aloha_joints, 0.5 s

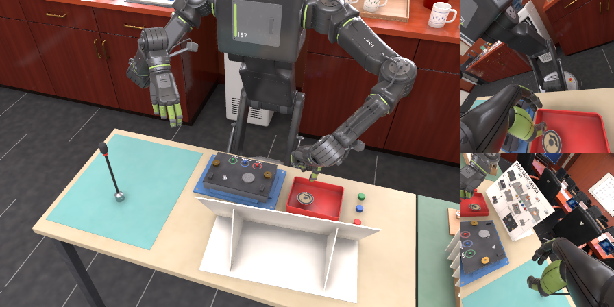R joints 47 27 -24 116 50 -103 12, 479 -136 1062, 0 -1 -100, 83 56 -1, 31, tips 15 24 124, 24 70 125, 6 70 125, -10 40 66, -21 40 59. L joints 76 49 -96 80 117 -89 -119, 411 267 888, 0 0 -100, 83 56 0, 29, tips 15 -25 124, 24 -69 125, 7 -69 125, -10 -40 66, -21 -40 59. Torso joints 471. Base. Camera 1280 328 1789, -68 -25 -69, -32 95 -2
[1.331, 0.855, -1.669, 1.398, 2.040, -1.561, -2.072, 0.30, 0.015, -0.025, 0.124, 0.024, -0.069, 0.125, 0.007, -0.069, 0.125, -0.010, -0.040, 0.066, -0.021, -0.040, 0.059, 0.821, 0.468, -0.427, 2.018, 0.871, -1.799, 0.211, 0.33, 0.015, 0.024, 0.124, 0.024, 0.070, 0.125, 0.006, 0.070, 0.125, -0.010, 0.040, 0.066, -0.021, 0.040, 0.059, 0.471, 0.000, 0.000, 0.000]

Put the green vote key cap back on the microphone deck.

[1.180, 1.283, -1.601, 1.401, 2.232, -1.196, -1.773, 0.30, 0.015, -0.025, 0.124, 0.024, -0.069, 0.125, 0.007, -0.069, 0.125, -0.010, -0.040, 0.066, -0.021, -0.040, 0.059, 0.932, 0.564, -0.380, 1.747, 1.259, -1.750, -0.314, 0.33, 0.016, 0.024, 0.124, 0.024, 0.069, 0.125, 0.006, 0.069, 0.125, -0.010, 0.040, 0.066, -0.022, 0.040, 0.059, 0.471, 0.000, 0.000, 0.000]
